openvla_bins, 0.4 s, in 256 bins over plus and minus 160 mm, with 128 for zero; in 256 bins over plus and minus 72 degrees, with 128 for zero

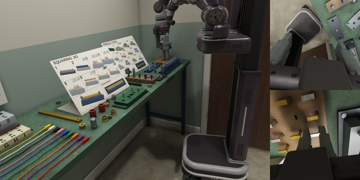R 277 -295 1706, 11 93 36, 86 10 -51, 21. L 162 -261 1154, 9 92 37, -34 -32 88, 94. Base. Camera 1263, -8 -92 -37

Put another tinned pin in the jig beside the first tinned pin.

122 96 87 128 128 128 26 128 128 128 128 128 128 255 128 128 128
